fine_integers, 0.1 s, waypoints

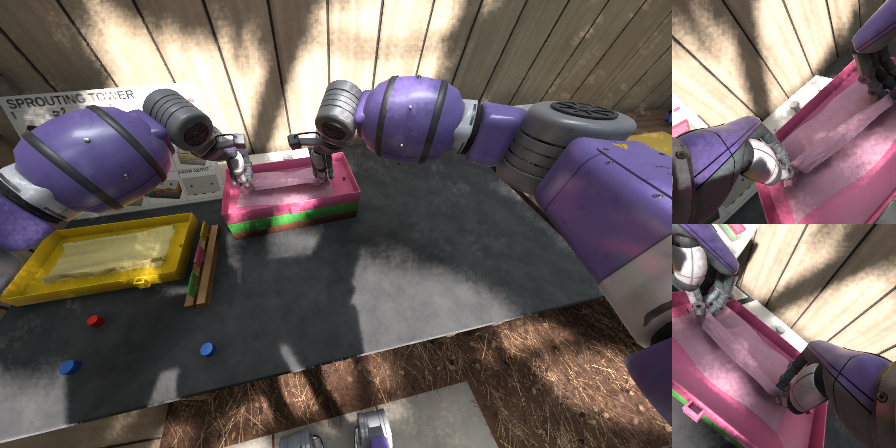R 617 -72 109, -7 -1 -100, 99 13 -7, 0, tips 15 42 124, 21 56 126, 4 45 124, -13 47 122. L 641 116 109, -7 0 -100, -98 18 6, 0, tips 18 -44 125, 20 -60 125, 4 -49 127, -13 -49 121. Base. Camera 169 -16 480, 61 -13 -78, -21 -98 0
61727,-7159,10883,-20441,-23220,751,0,1494,4212,12380,2108,5574,12559,413,4548,12415,-1272,4742,12202,64103,11611,10883,19791,-23745,-648,0,1813,-4370,12459,2032,-6003,12452,396,-4905,12658,-1282,-4857,12118,0,0,0

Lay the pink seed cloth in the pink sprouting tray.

61332,-7078,10397,-20440,-23226,757,0,1652,5327,11953,2035,4865,12331,436,4368,12318,-1271,4779,12199,63630,11743,10372,19775,-23728,-705,0,1661,-5512,12033,2020,-5608,12332,456,-4278,12350,-1282,-4851,12119,46,53,0
